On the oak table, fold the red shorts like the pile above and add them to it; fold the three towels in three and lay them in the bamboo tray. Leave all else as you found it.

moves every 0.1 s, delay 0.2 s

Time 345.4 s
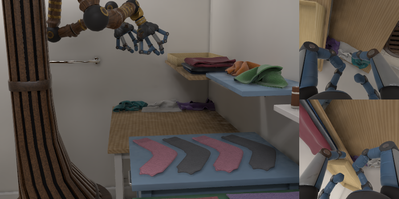C512 R513532723552585507467513593037t500473677i534500632m500529679r466500633e442492624 L472531781545589500468516407037t500527677i534500632m500470679r466500632e342503795

R493510533506513500500e483518544 L486510517495489501500
R494509530506512500500e482515541 L487509515495489501500
R495508525506512500500e482513537 L489509512495489502500
R496506520506513500500e483510532 L492507509495489501500
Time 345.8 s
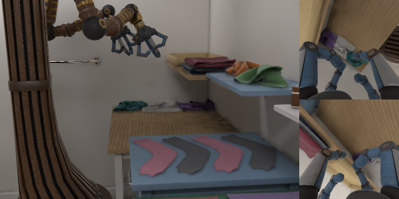C512 R510537739551586504486504599037t500473677i534500632m500529679r466500633e435500644 L466536789543590501483509402037t500527677i534500632m500470679r466500632e335501795

R498504514506513500500 L494504506495489501500
R498502508506511500500 L495502504496490501500
R499500503504507500500 L498501501498494501500
L499500499
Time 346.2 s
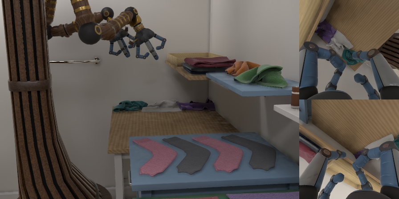C512 R509540747550587501506495600037t500473677i534500632m500529679r466500633e428504656 L463539793541591501500501400037t500527677i534500632m500470679r466500632e333501793

hold
hold
hold
hold
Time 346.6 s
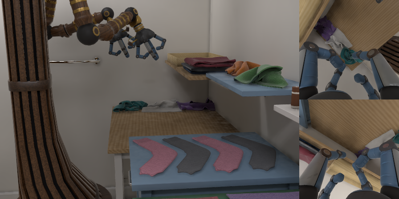C512 R509540748550587501510493599037t500473677i534500632m500529679r466500633e427504657 L463540793541591501503500400037t500527677i534500632m500470679r466500632e333501793

R499500498 L499499498
hold
R499499498 L500499498
hold
hold
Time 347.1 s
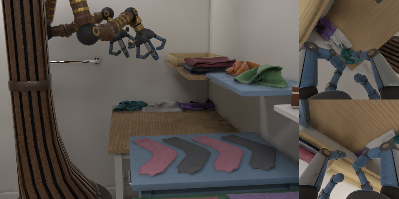C512 R509540747550587501510493599037t500473677i534500632m500529679r466500633e427504657 L463539793541591501503500400037t500527677i534500632m500470679r466500632e333501793

hold
R499502499 L499502500
R499506499e500506501 L499506499e501506501
R499511499e501513501 L499511499e501513501
R499515499e501517501 L499515499e501518501
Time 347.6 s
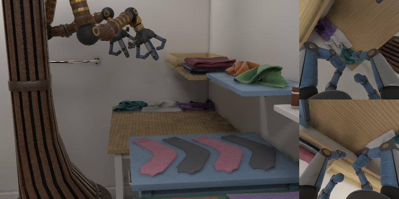C512 R509540747550587501510493599037t500473677i534500632m500529679r466500633e427505657 L463540793541591501503500400037t500527677i534500632m500470679r466500632e333502793

R500518499e501519501 L499518499e501519500
R499523499e500520500 L499522499e500520500
R499525499e499521500 L499525499e499520500
R499522499e500520500 L499522499e500520499
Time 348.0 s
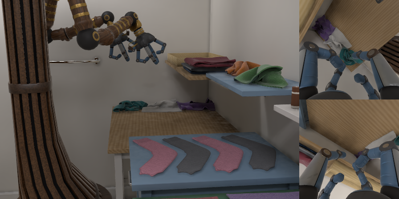C512 R509548747550587501510493599037t500473677i534500632m500529679r466500633e427513657 L463548793541591501503500400037t500527677i534500632m500470679r466500632e333510793

R499519499e501520500 L499519499e501520499
R499519498e501520500 L499519499e501520500
R499520498e500520500 L499520500e501521500
R499519499e501520501 L499519500e501521500
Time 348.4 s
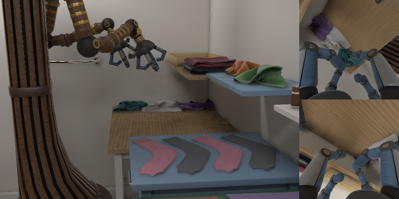C512 R509558747550587501510493599037t500473677i534500632m500529679r466500633e427522656 L463558793541591501503500400037t500527677i534500632m500470679r466500632e333519793

R498519500e501520501 L499519499e501521500
R499519499e501520501 L499519499e501521500
R499520499e500520501 L499520499e501521499
R499519499e501520501 L499519499e501521499
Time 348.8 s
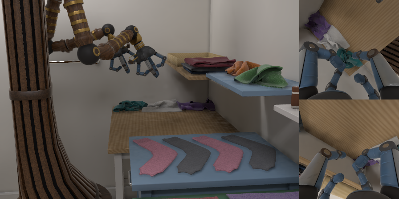C512 R509567747550587501510493599037t500473677i534500632m500529679r466500633e427531656 L463567793541591501503500400037t500527677i534500632m500470679r466500632e333528793

R499520499e501520501 L499520499e501521500
R499519499e501520501 L499519499e501521500
R499520499e500520501 L499520499e501521500
R499520499e500520500 L499520500e501521500
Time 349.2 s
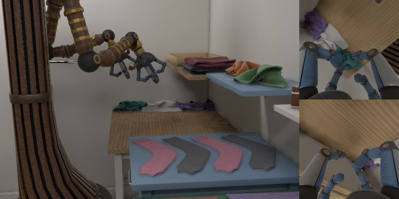C512 R509575747550587501510493599037t500473677i534500632m500529679r466500633e427538656 L463575793541591501503500400037t500527677i534500632m500470679r466500632e333534793

R499519499e501520500 L499519500e501521500
R499518499e501520501 L499518499e502521499
R499520499e500520501 L500520499e501521499
R499519499e501520501 L500519499e501521500
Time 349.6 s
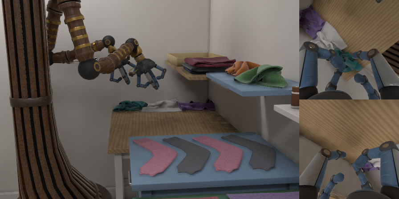C512 R509585747550587501510493599037t500473677i534500632m500529679r466500633e427549656 L463585793541591501503500400037t500527677i534500632m500470679r466500632e333546793

R499520499e501520500 L499519499e501521500
R499520499e501520500 L499520499e501521500
R499520499e500520501 L499520500e501521500
R499518499e500520501 L499518500e501521500
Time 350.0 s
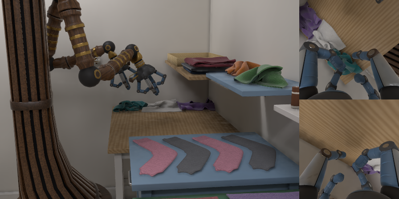C512 R509593747550587501510493599037t500473677i534500632m500529679r466500633e427555656 L463592793541591501503500400037t500527677i534500632m500470679r466500632e333552793

R499516499e502520501 L499516499e502521500
R499511499e503518501 L499512499e503519499
R500506499e502511501 L499506499e502512499
R500502499 L500502499
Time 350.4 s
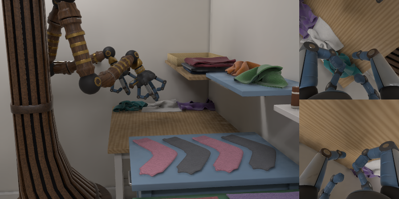C512 R509602747550587501510493599037t500473677i534500632m500529679r466500633e427566656 L463602793541591501503500400037t500527677i534500632m500470679r466500632e333563793

hold
hold
hold
R501502504500499500500 L501501500
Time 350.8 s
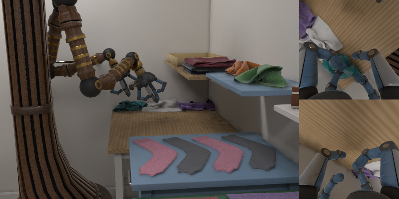C512 R509603747550587501510493599037t500473677i534500632m500529679r466500633e427567657 L463603793541591501503500400037t500527677i534500632m500470679r466500632e333564793

R504504510500497500500 L504502501
R507506516500497500500e523494504 L507503502501500500500
R510507521500497500500e531491506 L509505503
R513509526500497500500 L511507504501501501500
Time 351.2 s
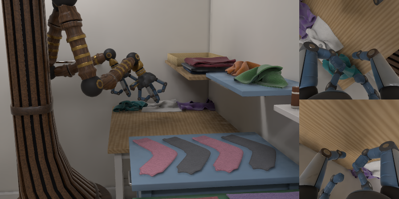C512 R511604751550587502507493600037t500473677i534500632m500529679r466500633e432566658 L465603794541591502503501400037t500527677i534500632m500470679r466500632e335565793

R515511530500497500500 L513507505
R516511533501497500500 L514508505501500500500
R518512536501497500500 L515510506
R520514540501496499500 L516511507501500500500
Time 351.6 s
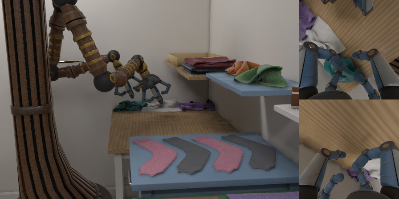C512 R518609764549587503503494600037t500473677i534500632m500529679r466500633e447560665 L471607796540592502502502400037t500527677i534500632m500470679r466500632e341567791

R522516543501496499500 L517512508502500500500
R522516543501496500500 L519513508
R522516541501496500500 L518513507501500500500
R521516537502496500500 L515513507
